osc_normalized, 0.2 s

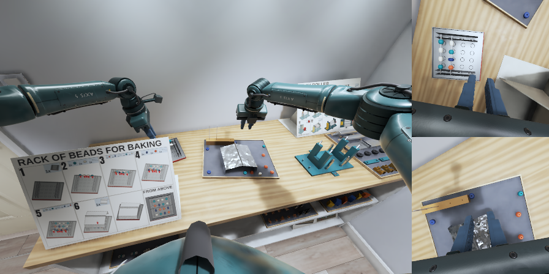R 649 -210 165, 29 -4 -96, -9 -100 1, 24. L 576 191 184, 5 -21 -98, -97 -25 0, 18. Base. Camera 114 -4 571, 76 -3 -65, -4 -100 0

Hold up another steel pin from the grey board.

[0.000, 0.000, 0.000, 0.000, 0.000, 0.000, 0.57, 0.040, -0.123, 0.001, 0.002, -0.005, -0.055, 0.68, 0.000, -0.001, 0.055]
